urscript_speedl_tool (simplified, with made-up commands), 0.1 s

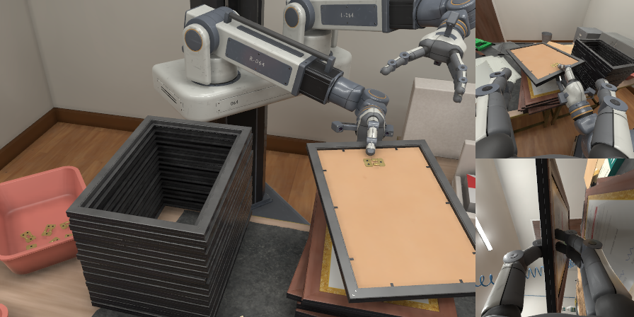R 252 493 748, -26 -7 -96, -1 100 -8, 0, tips 0 -9 144, 12 5 145, -12 7 146. L 371 392 864, -56 33 -76, -82 -9 57, 126, tips 0 75 145, 12 -74 147, -12 -74 147. Camera 730, 0 56 83, 100 1 0

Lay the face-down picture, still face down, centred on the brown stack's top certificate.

right: speedl(in_tool([-0.048, 0.094, -0.220, 0.12, 0.52, -0.11]), a=5)
right: rq_move(255)
right: set_thumb([0.000, 0.000, 0.000])
right: set_index([0.000, 0.000, 0.000])
right: set_middle([0.000, 0.000, 0.000])
left: speedl(in_tool([-0.001, 0.000, -0.003, 0.00, 0.00, 0.00]), a=5)
left: rq_move(0)
left: set_thumb([0.000, 0.000, 0.000])
left: set_index([0.000, 0.000, 0.000])
left: set_middle([0.000, 0.000, 0.000])
